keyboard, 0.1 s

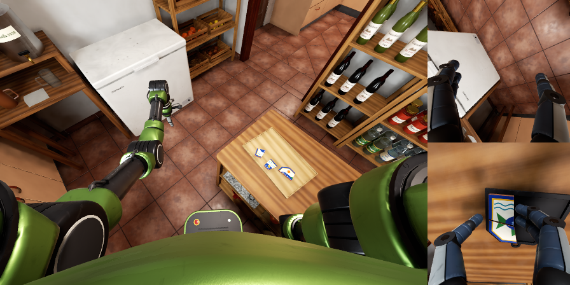R 669 899 -87, 5 100 -6, -60 8 79, 57, tips 0 -38 145, 12 37 147, -12 36 146. L -255 773 617, -2 88 48, 4 48 -88, 126, tips 0 75 145, 12 -74 147, -12 -74 147. Base. Camera 953, 0 88 47, 100 0 0

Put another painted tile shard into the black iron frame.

R> r5 x1 L> r5
